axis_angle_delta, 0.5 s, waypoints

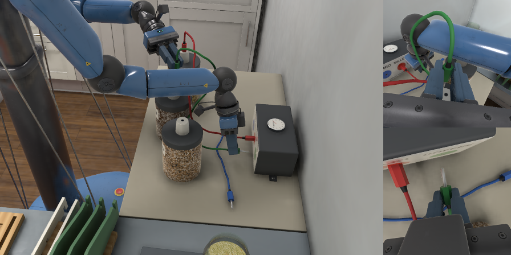R 578 -102 902, 23 -22 -95, 2 -97 24, 17. L 381 -1 1121, 60 -75 -28, -78 -62 -1, 17. Base. Camera 552 -933 1728, -9 73 -67, 99 15 3

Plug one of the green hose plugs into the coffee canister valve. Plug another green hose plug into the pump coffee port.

right position: 0.2 0.0 0.0; rotation: -0.17 0.10 0.98 2.6; gripper: 0.0
left position: 0.0 0.1 -1.0; rotation: -0.94 -0.24 0.23 2.2; gripper: 0.0
base: 0.0 0.0 0.0
